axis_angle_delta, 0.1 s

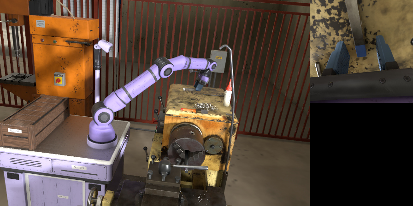R 815 358 1249, -34 -6 -94, -19 98 1, 49. Camera 652 -1535 1810, -7 93 -35, 99 10 8

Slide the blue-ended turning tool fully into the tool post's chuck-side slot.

position: -0.2 0.0 -0.2; rotation: -0.01 0.08 -1.00 0.5
